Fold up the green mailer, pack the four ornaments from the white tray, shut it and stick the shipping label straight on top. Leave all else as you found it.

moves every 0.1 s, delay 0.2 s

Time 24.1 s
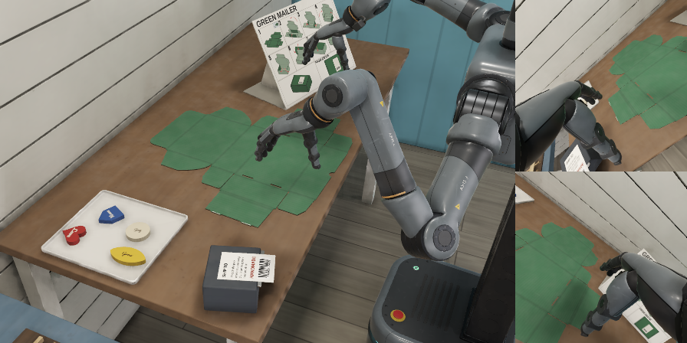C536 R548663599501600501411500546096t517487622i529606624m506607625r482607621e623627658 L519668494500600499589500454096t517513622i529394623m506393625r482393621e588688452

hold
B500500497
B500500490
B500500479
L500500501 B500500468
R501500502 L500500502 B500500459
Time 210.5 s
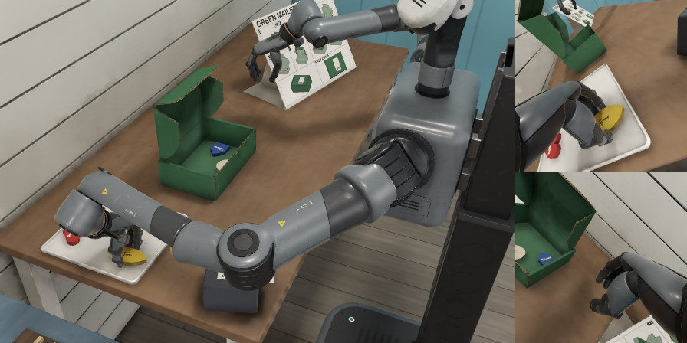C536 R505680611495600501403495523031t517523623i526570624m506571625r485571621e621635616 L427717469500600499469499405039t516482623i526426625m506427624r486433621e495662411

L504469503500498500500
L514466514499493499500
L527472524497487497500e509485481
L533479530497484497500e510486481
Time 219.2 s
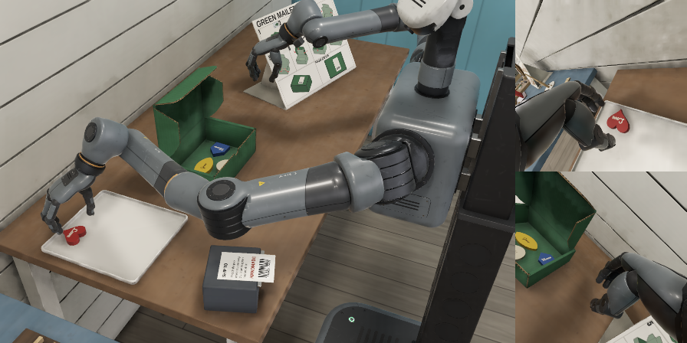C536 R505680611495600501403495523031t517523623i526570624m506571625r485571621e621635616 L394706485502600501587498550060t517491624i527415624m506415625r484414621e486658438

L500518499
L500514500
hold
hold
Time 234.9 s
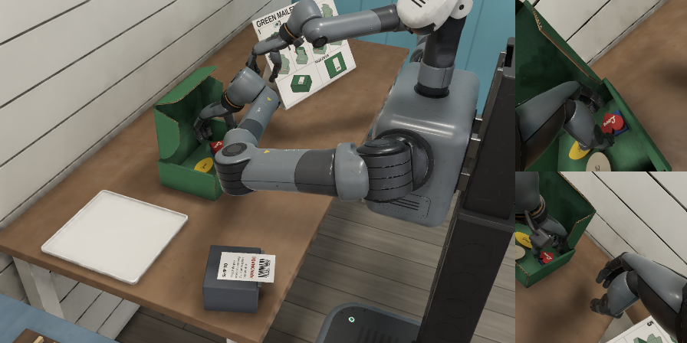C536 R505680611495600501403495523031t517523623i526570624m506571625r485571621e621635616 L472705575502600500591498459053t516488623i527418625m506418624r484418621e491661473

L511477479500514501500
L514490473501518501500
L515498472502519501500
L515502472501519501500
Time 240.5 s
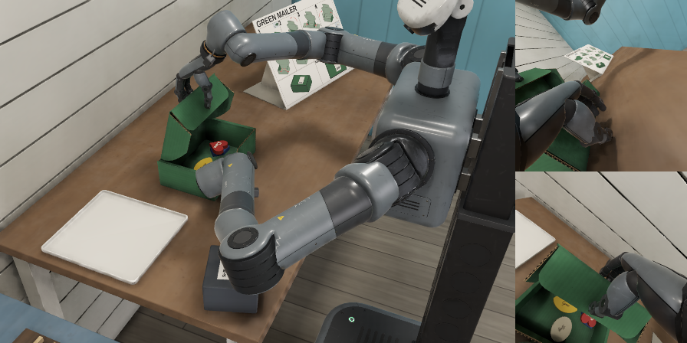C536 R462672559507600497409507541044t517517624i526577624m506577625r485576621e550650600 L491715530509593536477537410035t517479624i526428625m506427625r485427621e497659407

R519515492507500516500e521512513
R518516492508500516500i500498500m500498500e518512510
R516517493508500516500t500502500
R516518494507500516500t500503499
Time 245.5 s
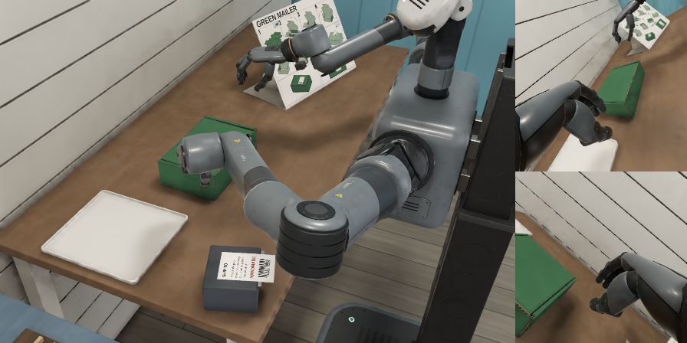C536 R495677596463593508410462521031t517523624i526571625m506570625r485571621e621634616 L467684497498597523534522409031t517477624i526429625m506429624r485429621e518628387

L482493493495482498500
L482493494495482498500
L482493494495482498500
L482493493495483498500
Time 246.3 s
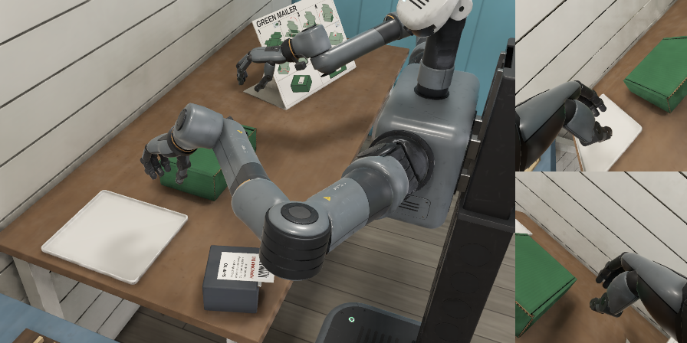C536 R495677596463593508410462521031t517523624i526571625m506570625r485571621e621634616 L452678491495600506578507438031t517477624i526429625m506429624r485429621e512632390

L500500500
hold
hold
hold
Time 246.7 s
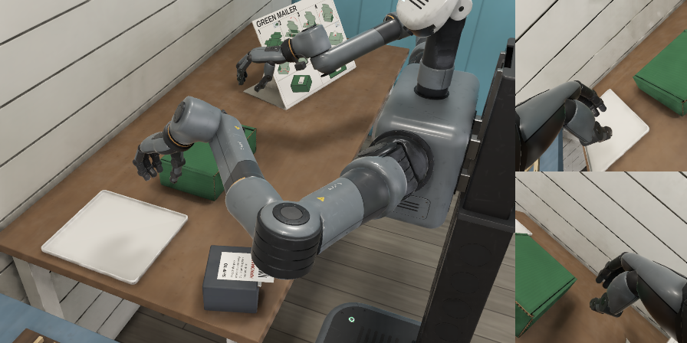C536 R495677596463593508410462521031t517523624i526571625m506570625r485571621e621634616 L449677490496600503584505445031t517477624i526429625m506429624r485429621e510633392

hold
hold
L500501500
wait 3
B498500503
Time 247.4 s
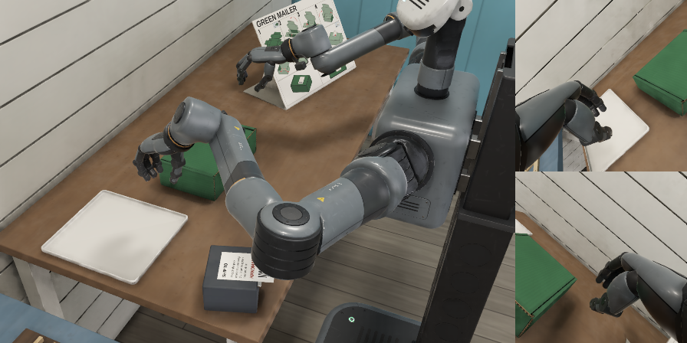C536 R495677596463593508410462521031t517523624i526571625m506570625r485571621e621634616 L449678490496600503583505445031t517477624i526429625m506429624r485429621e510633392

B494500513
L501499500 B487500527
R501498498 L502499498 B480499542
R501498497 B475499554
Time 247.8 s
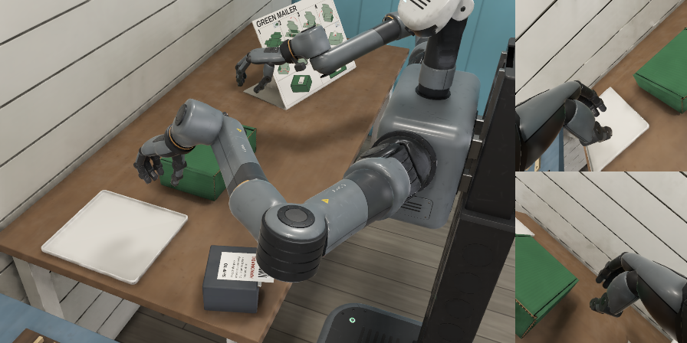C536 R494678593463593507409462519031t517523624i526571625m506570625r485571621e620634616 L451678487496600503585505447031t517477624i526429625m506429624r485429621e512633390

L502499497 B471498563
R500499499 B467498569
L500499500 B464497573
B464497574
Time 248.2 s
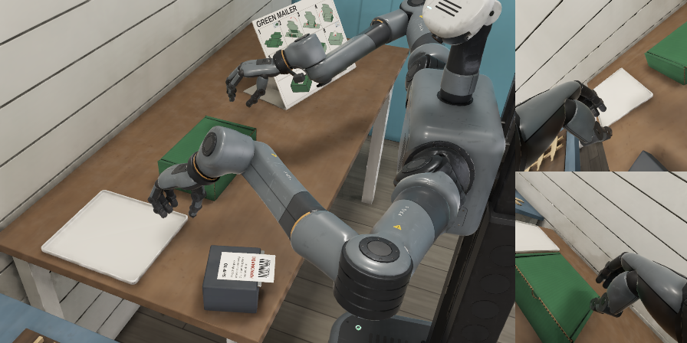C536 R489677569462593501407462504031t517523624i526571625m506570625r485571621e610634614 L464678457495600502592505462031t517477624i526429625m506429624r485429621e538633375

B465498571
L500500500 B467498565
B470498560
B475498552
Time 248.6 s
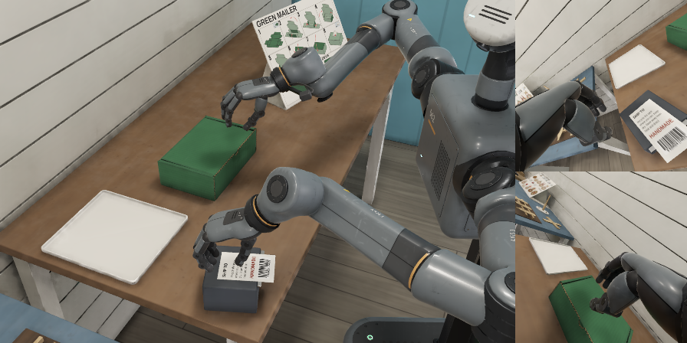C536 R489677538463593493409462483031t517523624i526571625m506570625r485571621e596635609 L489677423495600501598505483031t517477624i526429625m506429624r485429621e580633359

R499501501 L499500501 B481499539
B487499525
L497501502 B493500511
R499501503
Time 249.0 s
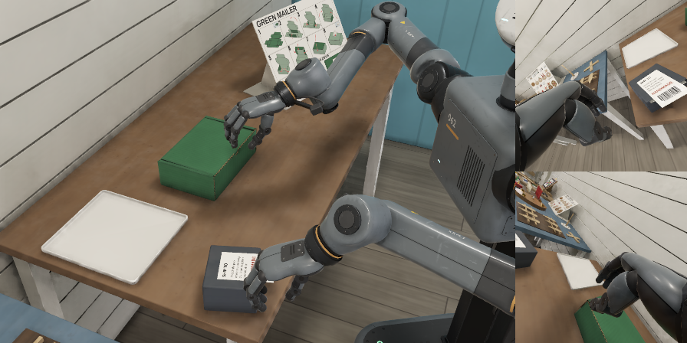C536 R492677518464593488412462470031t517523624i526571625m506570625r485571621e587635603 L510677405494600501600506498031t517477624i526429625m506429624r485429621e611633354

hold
hold
hold
hold
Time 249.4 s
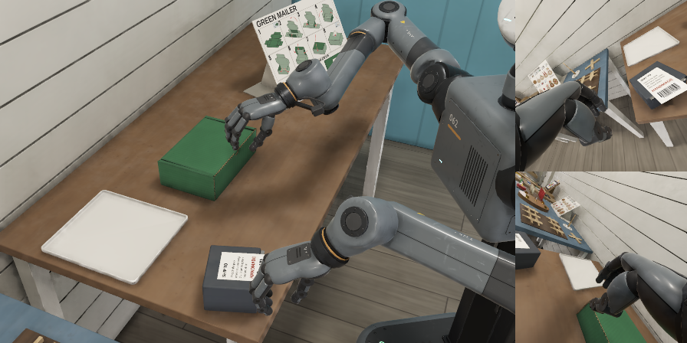C536 R492677518465593487413462469031t517523624i526571625m506570625r485571621e587634603 L511677404495600500600505499031t517477624i526429625m506429624r485429621e615633354

L500500501
L500500501
hold
hold
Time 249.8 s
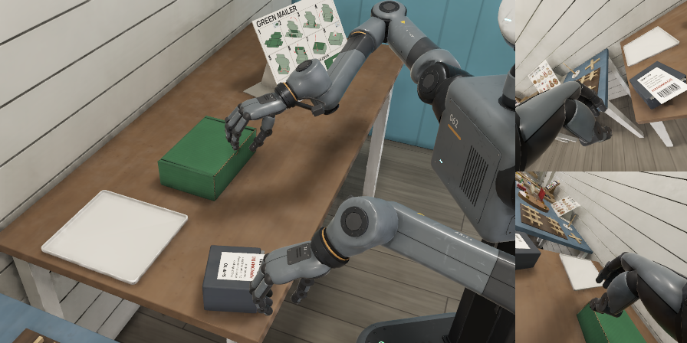C536 R493677518465593487413462469031t517523624i526571625m506570625r485571621e587634603 L511677404495600500600505499031t517477624i526429625m506429624r485429621e615633354

R505501487500503500500
R510503472500505500500
R514504461500507500500
R516503454500509501500
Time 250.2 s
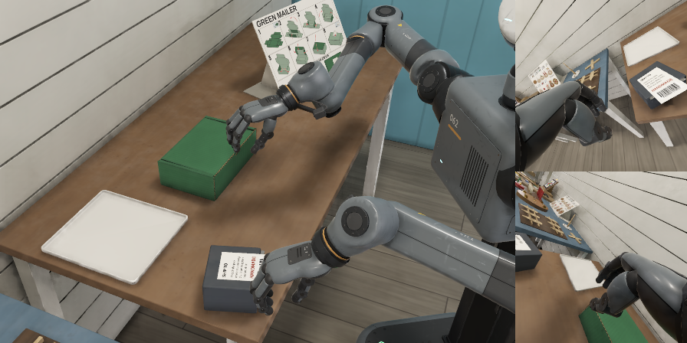C536 R494678514464593488412462472031t517523624i526571625m506570625r485571621e585637603 L511677404495600500600505499031t517477624i526429625m506429624r485429621e615633354

R518503450500509501500
R519504449500509501500e448537452
R519504450500509500500
R519503451501509500500
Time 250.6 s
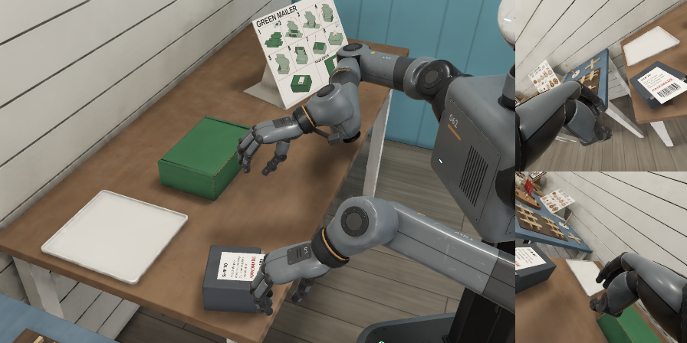C536 R501679494462592492409461483031t517523624i526571625m506570625r485571621e566659592 L511677404495600500600505499031t517477624i526429625m506429624r485429621e615633354

R518504451501509500500
R518504451500509501500
R518503455500508501500e478506439
R516503459500507500500e482492447
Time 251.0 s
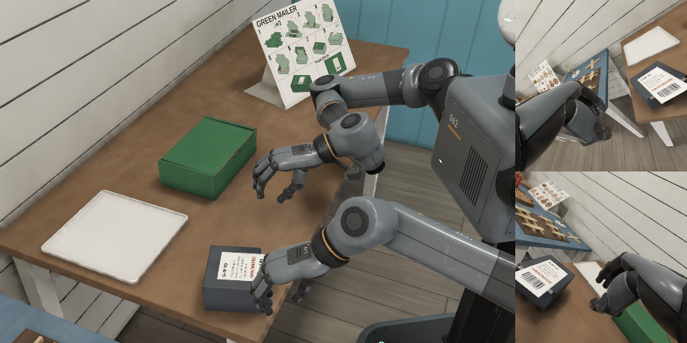C536 R509681473460592498408460496031t517523624i526571625m506570625r485571621e547670566 L511677404495600500600505499031t517477624i526429625m506429624r485429621e615633354

R514502463500505500500e478458458
R512502470500505500500e479437467
R507501482500504500500e488450478
R503500492e496478491
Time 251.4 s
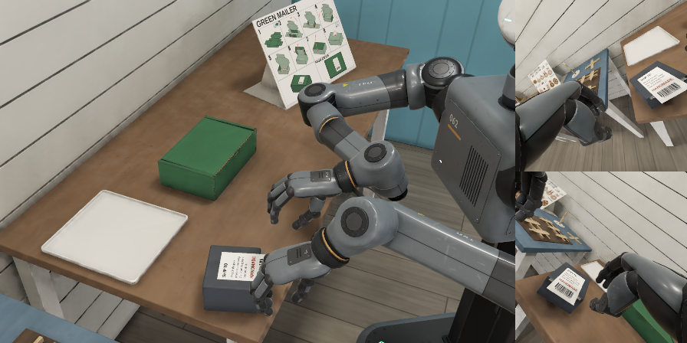C536 R515682456459591502409459505031t517523624i526571625m506570625r485571621e538664542 L511678404495600500600505499031t517477624i526429625m506429624r485429621e615633354

Re500497498
hold
R500500501500500500500
hold
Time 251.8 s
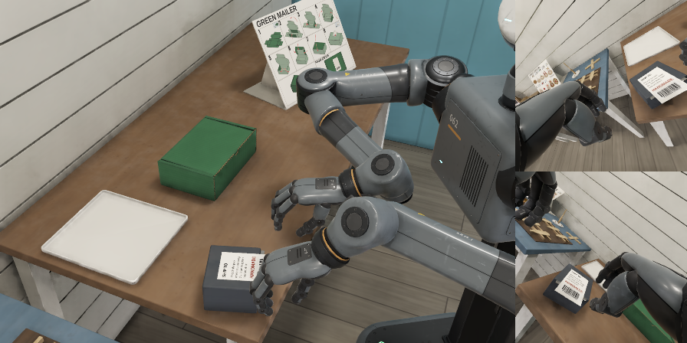C536 R517682452459591503409459508031t517523624i526571625m506570625r485571621e535651536 L511677404495600500600505499031t517477624i526429625m506429624r485429621e615633354

hold
R505507495500500506500e498488492
R509514491501500511500e498475479
R511517488501499514500e499466471
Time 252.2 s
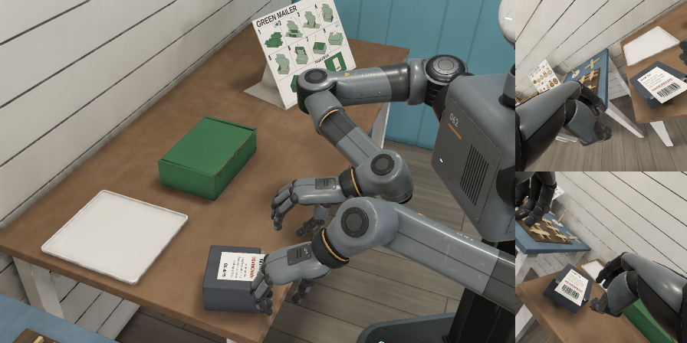C536 R517683452458591504410458508031t517523624i526571625m506570625r485571621e535651536 L511678404495600500600505499031t517477624i526429625m506429624r485429621e615633354

R512518488501499514500e504458461
R512520489501499514500e510459453
R510517489501499514500e517461447
R510517491501500513500e521471448
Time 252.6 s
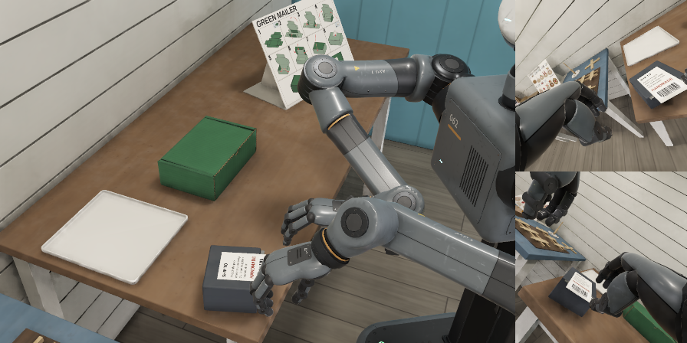C536 R521690447440580504420440506031t517523624i526571625m506570625r485571621e535637523 L511678404495600500600505499031t517477624i526429625m506429624r485429621e615633354

R508514492501500511500e524480452
R505508495501500507500e516490471
Re506497490
hold
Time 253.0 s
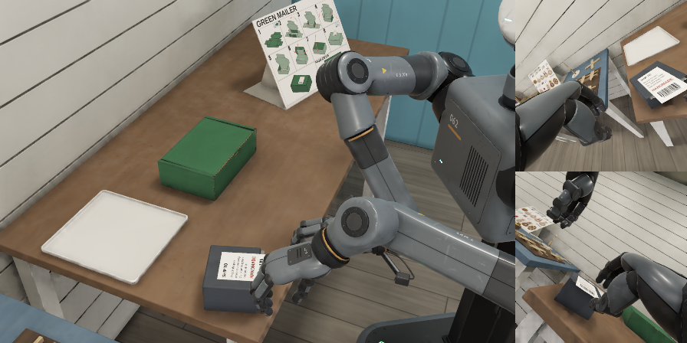C536 R524696443426567505433426505031t517523624i526571625m506570625r485571621e544624501 L511677404495600500600505499031t517477624i526429625m506429624r485429621e615633354

hold
hold
hold
R496513500501500507500e511501481
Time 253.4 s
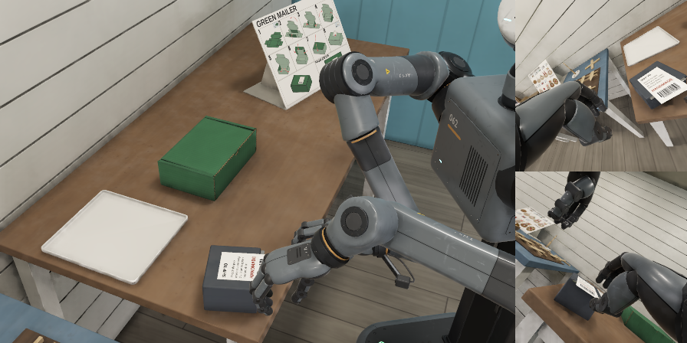C536 R524697444426567505434425505031t517523624i526571625m506570625r485571621e545623498 L511677404495600500600505499031t517477624i526429625m506429624r485429621e615633354

R491523501501500512500e520507466
R487518501500499511500e512511478
R482510501500500507500e501513494
R479506502
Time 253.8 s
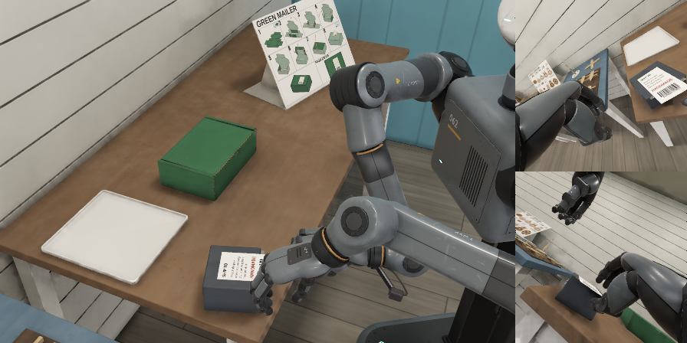C536 R521702444418558506442418504031t517523624i526571625m506570625r485571621e549625491 L511677404495600500600505499031t517477624i526429625m506429624r485429621e615633354

R478503503500500501500
R478500502e492502511
R481500501e491505512
R488500501e493502510
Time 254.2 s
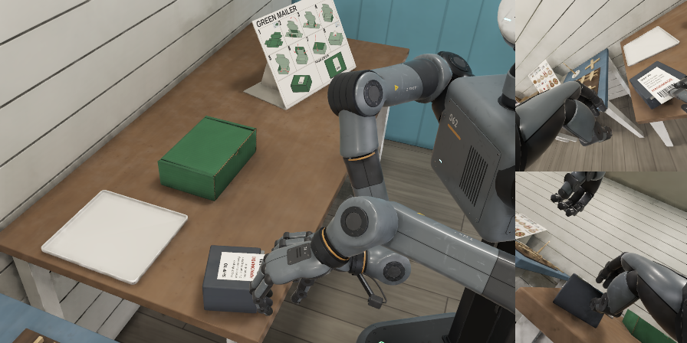C536 R512704444416554506447416504031t517523624i526571625m506570625r485571621e549628490 L511677404495600500600505499031t517477624i526429625m506429624r485429621e615633354

hold
hold
hold
Rt500505500i500496500m500497500r500497500
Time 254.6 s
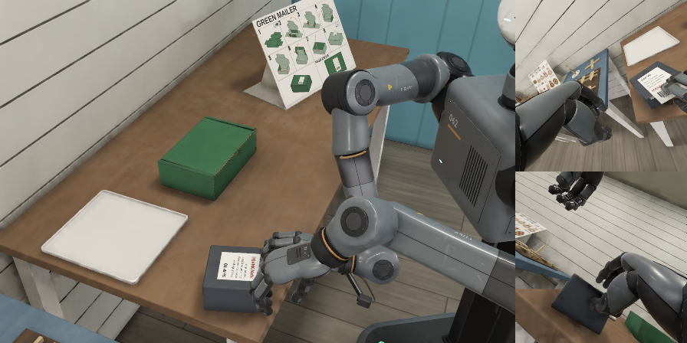C536 R507704445416554506446416504031t517523624i526571625m506570625r485571621e546629494 L511677404495600500600505499031t517477624i526429625m506429624r485429621e615633354

Rt500507500i499494500m500495500r500495500
Rm500495500r500495500
Rt500506500i499494500m500495500r500495500
Rt500506500i499494500m500495500r500495500
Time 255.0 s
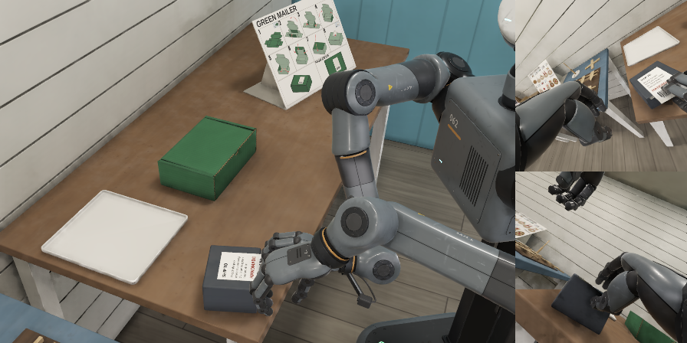C536 R508704445416554506446416504022t517528624i525567625m506567625r486567621e546629494 L511678404495600500600505499031t517477624i526429625m506429624r485429621e615633354

Ri499494500m500495500r500495500
Rt500506500i499493500m500494500r500495500
Rt499506500i499493500m500494500r500495500
Rt499506500i500497500m500494500r500495500
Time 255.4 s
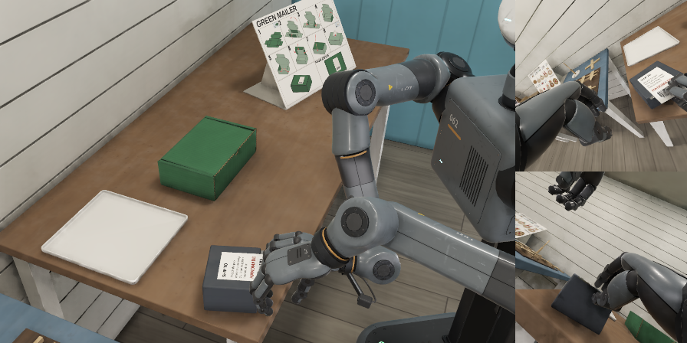C536 R508704445416554506446416504010t517534624i525560625m506561625r486562621e546629494 L511677404495600500600505499031t517477624i526429625m506429624r485429621e615633354

Rt500505499i500497499m500499499r501494500
Rt501507497i499493497m500498498r501492500
Rt501508496m500497498
Rt501510496i499490497m500495498r500497499
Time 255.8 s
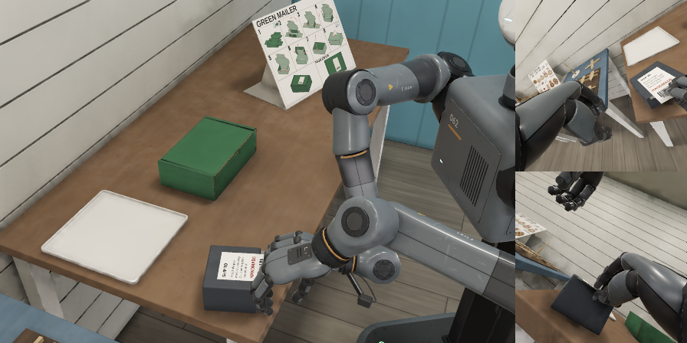C536 R508704445416554506447416504002t517539624i524557626m506558625r487555621e546629494 L511677404495600500600505499031t517477624i526429625m506429624r485429621e615633354

Rt501511496m500496499r500496498
Rt501512496r500496498
Rt502513496i499491497m500496499
hold
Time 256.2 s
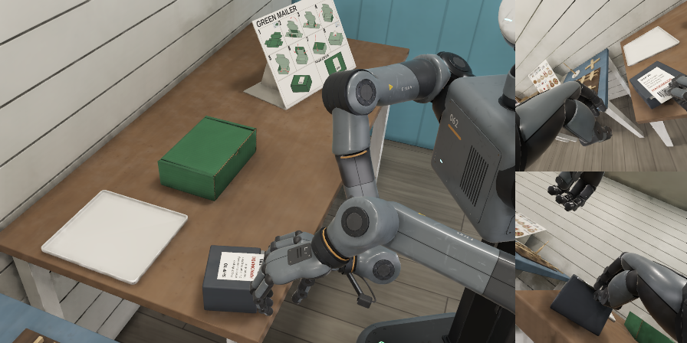C536 R508704445416553506447415504000t517539623i524555625m506556624r487554622e546629494 L511677404495600500600505499031t517477624i526429625m506429624r485429621e615633354

R500501500t502515495i499490496
R501497500e496502506
R502491500t502516494i499488495m500495498e492501513
R504487500
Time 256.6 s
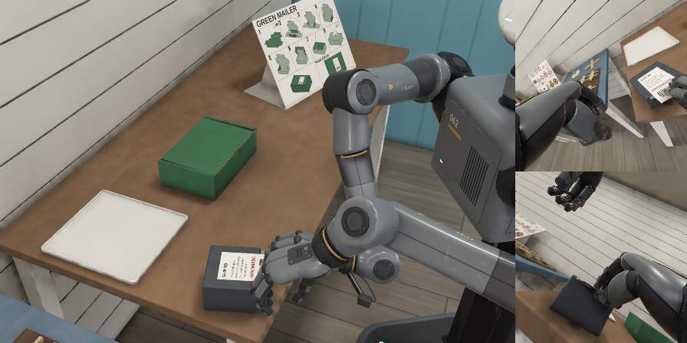C536 R508703445415553506447415504000t517540623i524555625m506556624r487554622e546629494 L511677404495600500600505499031t517477624i526429625m506429624r485429621e615633354

R507483500t502516494i499488495m500495498r500495498
R509477500500500499500
R509472500500500498500
R509470499500500498500e502476509
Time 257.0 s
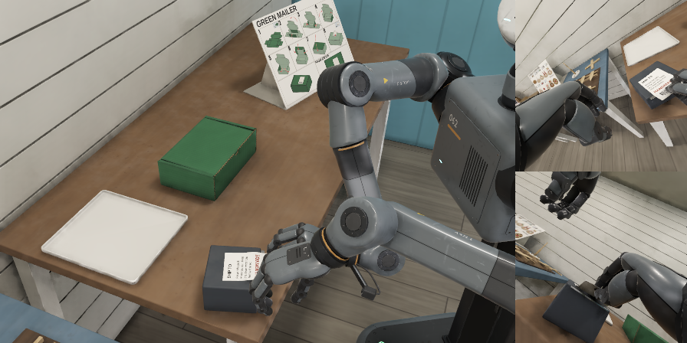C536 R509697445416554506446416504000t516543623i524554625m506556625r487550620e544628498 L511677404495600500600505499031t517477624i526429625m506429624r485429621e615633354

R510469499500500497500e507472505
R514465499500500496500e508469508
R517462499500500496500t503515494i499488495m500494497e508470512
R516464500499500496500e513468509
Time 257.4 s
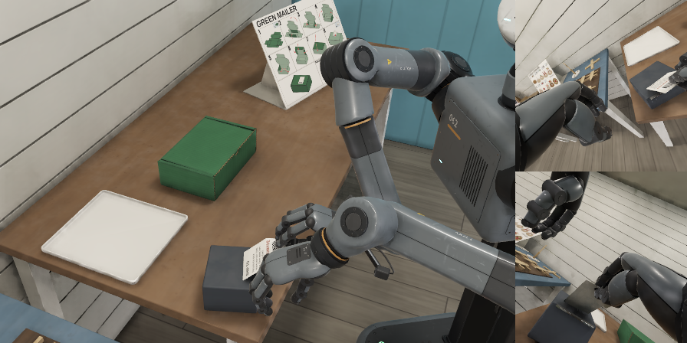C536 R514684444418558505443418504000t516543623i524554625m506556625r487549620e546617502 L511678404495600500600505499031t517477624i526429625m506429624r485429621e615633354

R513471500500500496500e518466503
R508483499e513478500
Re505494499
R500500500
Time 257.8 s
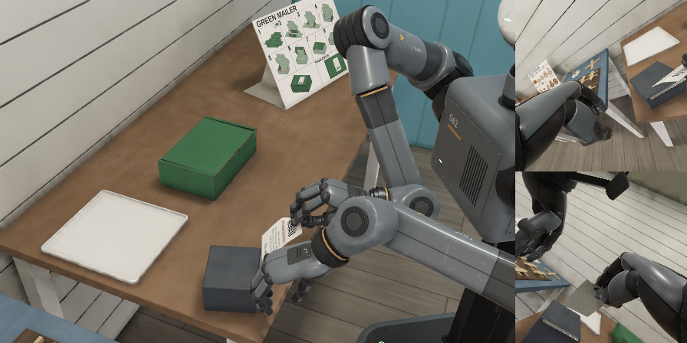C536 R520670444422562505438422504000t516543623i524554625m506556625r487549620e551603506 L511677404495600500600505499031t517477624i526429625m506429624r485429621e615633354

hold
hold
hold
hold
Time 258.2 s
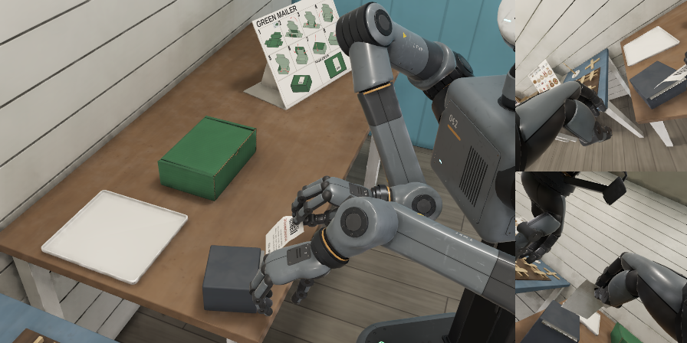C536 R521670444422562505438422504000t516543623i524554625m506556625r487549620e552601505 L511678404495600500600505499031t517477624i526429625m506429624r485429621e615633354

R500500501
hold
hold
hold
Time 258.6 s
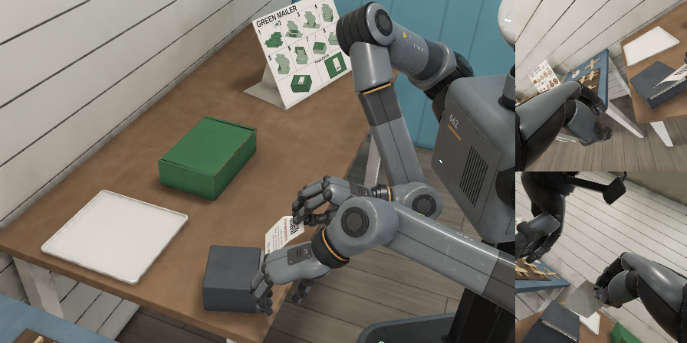C536 R521670444422562505438422504000t516543623i524554625m506556625r487549620e552601505 L511677404495600500600505499031t517477624i526429625m506429624r485429621e615633354

B501500497
B504500488
B508500475
Rm500493496 L498501502 B513500461
R498501502 B517499450
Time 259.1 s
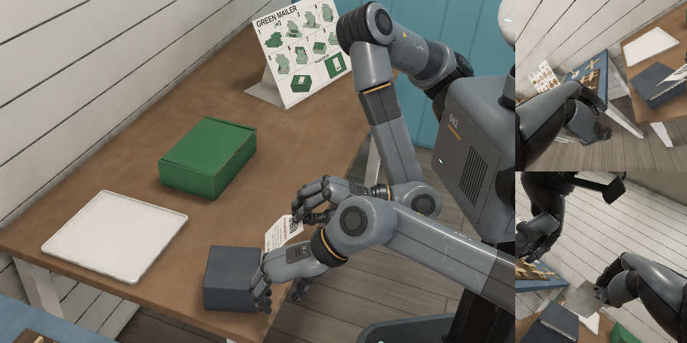C536 R520669445422562506438422504000t516543623i524554625m506556625r487549620e552601506 L510677405495600500600505498031t517477624i526429625m506429624r485429621e613633354

R498501502 B520499441
R499500502499501500500 L499500501 B522499434
B524498429
R500500501500500500500 L500499501 B526498424
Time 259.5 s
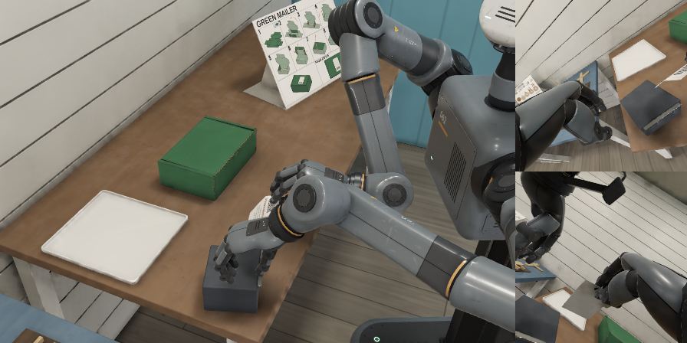C536 R509670462424562517439422513000t516543623i524554625m506555624r487549620e549601518 L493678424495600501599505484031t517477624i526429625m506429624r485429621e588633358

B527498423
B526498424
B525498427
B523498433
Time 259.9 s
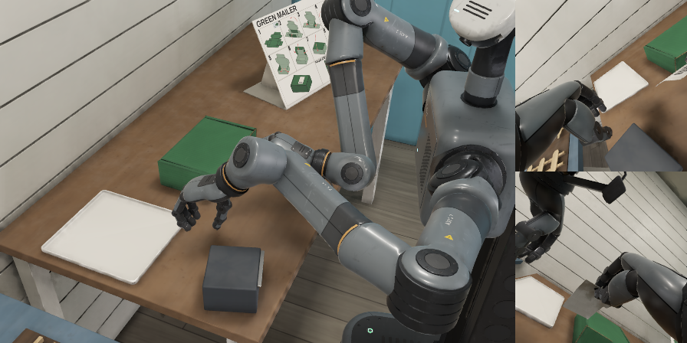C536 R496670490429562534444422527000t516543623i524554625m506555624r487549620e548601536 L472677457495600502593505462031t517477624i526429625m506429624r485429621e550633372

B521498440
R501499499 B518499449
B514499461
R501499498 B510499472
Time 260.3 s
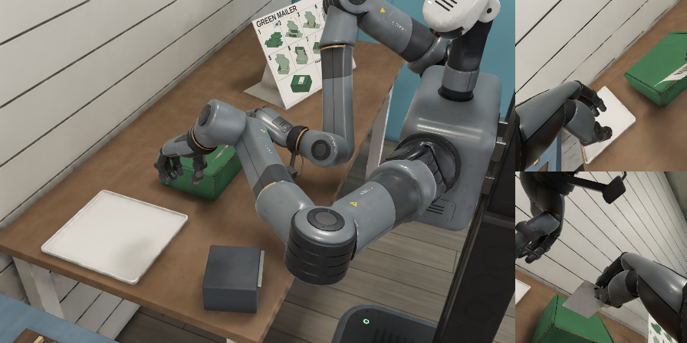C536 R490670519438562548451422538000t516543623i524554625m506555624r487549620e551601553 L460677492496600503583505444031t517477624i526429625m506429624r485429621e519633392

L501499498 B506499484
R501499498 L501499497
hold
hold
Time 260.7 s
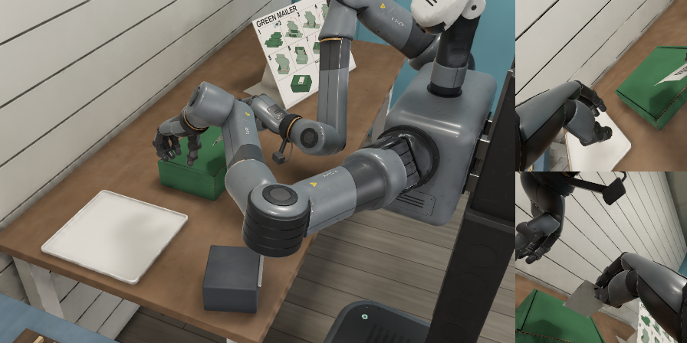C536 R490670532443562553454422543000t516543623i524554625m506555624r487549620e553601560 L457678508496600503577505436031t517477624i526429625m506429624r485429621e506633403

hold
Rt504514494
hold
hold
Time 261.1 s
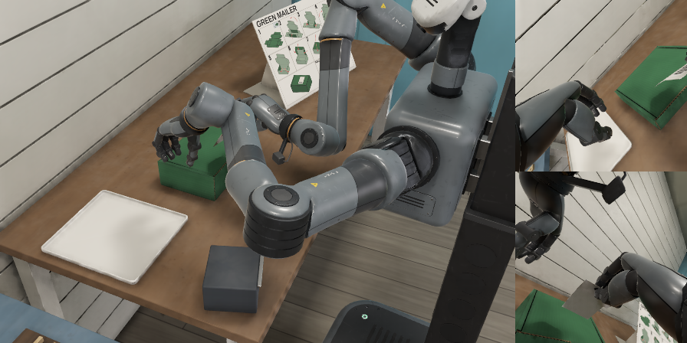C536 R490670532443562553454422542000t516543623i524554625m506555624r487549620e553601560 L457677507496600503577505437031t517477624i526429625m506429624r485429621e507633403

R494500512500496500500 L500501508499507500500 B500500500
R486500526501492501500 L499503518499515501500
R481501537501489502500e515489523 L498504523499518501500
R478503540501488502500e516492526 L498504522498518501500
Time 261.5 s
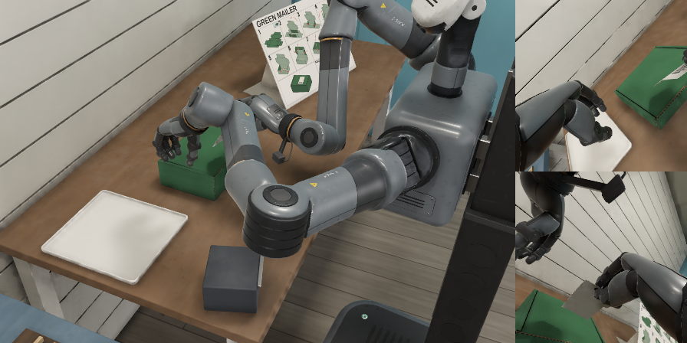C536 R489669533441562552453422541000t517542623i524553625m506555624r487549620e553600562 L457678508496600503575505434031t517477624i526429625m506429624r485429621e506634403

R478506540501487502500e514506538 L498503520498518501500
R479510539501488503500e512521548 L498503520499517501500
R483514534502490503500e508526542 L498503521499517501500
R487515526502492503500e505523529 L499504521499518501500
